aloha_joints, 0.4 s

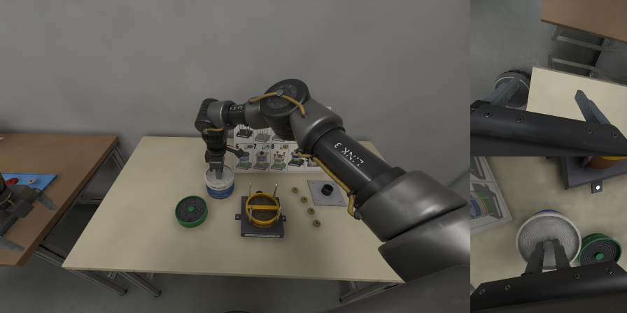R joints 94 -3 -124 56 -63 22 -101, 627 -75 945, 0 0 -100, -96 27 0, 20. L joints 108 57 -122 96 -72 8 21, 501 470 1012, 0 0 -100, 96 -28 0, 110. Torso joints 820. Base. Camera 130 -19 1520, 70 -17 -69, -24 -97 0
[1.891, 0.990, -2.132, 1.670, -1.265, 0.141, 0.366, 1.00, 1.635, -0.052, -2.159, 0.971, -1.100, 0.378, -1.771, 0.18, 0.820, 0.000, 0.000, 0.000]

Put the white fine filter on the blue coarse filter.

[1.891, 0.991, -2.132, 1.670, -1.265, 0.141, 0.366, 1.00, 1.609, -0.057, -2.169, 0.954, -1.082, 0.366, -1.773, 0.11, 0.820, 0.000, 0.000, 0.000]
